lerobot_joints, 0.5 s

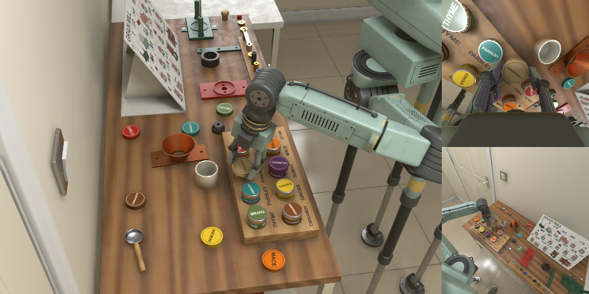R joints -78 108 69 121 -118 -88 -83, 613 47 952, 9 -14 -99, 56 -81 17, 50. Torso joints 588. Base. Camera 999 794 1817, -29 -66 -70, -92 39 1
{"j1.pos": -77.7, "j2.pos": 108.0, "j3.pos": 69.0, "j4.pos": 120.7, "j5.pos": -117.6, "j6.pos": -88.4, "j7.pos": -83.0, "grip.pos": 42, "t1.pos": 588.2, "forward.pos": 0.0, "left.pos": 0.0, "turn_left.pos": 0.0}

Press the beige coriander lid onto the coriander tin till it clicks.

{"j1.pos": -78.1, "j2.pos": 107.9, "j3.pos": 68.8, "j4.pos": 123.4, "j5.pos": -117.8, "j6.pos": -87.7, "j7.pos": -85.1, "grip.pos": 34, "t1.pos": 588.2, "forward.pos": 0.0, "left.pos": 0.0, "turn_left.pos": 0.0}
